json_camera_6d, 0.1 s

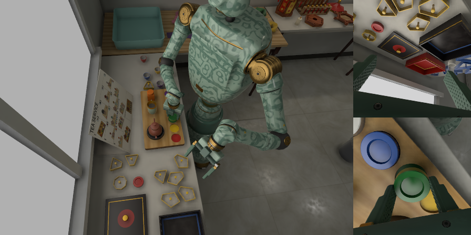R -22 -8 1223, -4 52 85, 93 33 -15, 54. L 84 204 849, -54 73 43, 62 68 -39, 110. Base. Camera 1095, 4 -52 -85
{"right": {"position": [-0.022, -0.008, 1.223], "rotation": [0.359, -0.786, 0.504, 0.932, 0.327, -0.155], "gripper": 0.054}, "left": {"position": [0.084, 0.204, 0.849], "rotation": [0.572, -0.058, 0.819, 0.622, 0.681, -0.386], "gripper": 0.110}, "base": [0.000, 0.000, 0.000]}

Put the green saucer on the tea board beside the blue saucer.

{"right": {"position": [-0.023, -0.008, 1.224], "rotation": [0.360, -0.785, 0.504, 0.932, 0.327, -0.157], "gripper": 0.044}, "left": {"position": [0.084, 0.204, 0.849], "rotation": [0.571, -0.058, 0.819, 0.622, 0.682, -0.386], "gripper": 0.110}, "base": [0.000, 0.000, 0.000]}
